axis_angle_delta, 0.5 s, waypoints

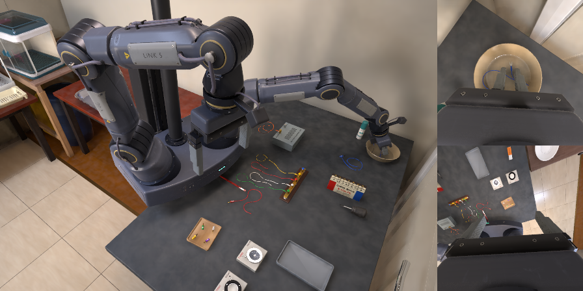R 415 -149 486, 0 0 -100, 0 -100 0, 110. L 497 737 28, 31 39 -87, 71 -70 -6, 18. Base. Camera 723 -421 882, -56 48 -67, 64 77 1

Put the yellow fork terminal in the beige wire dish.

right position: 0.0 0.0 0.0
left position: -1.2 -3.0 6.9; rotation: -0.42 0.56 -0.71 2.8
base: 0.0 0.0 0.0
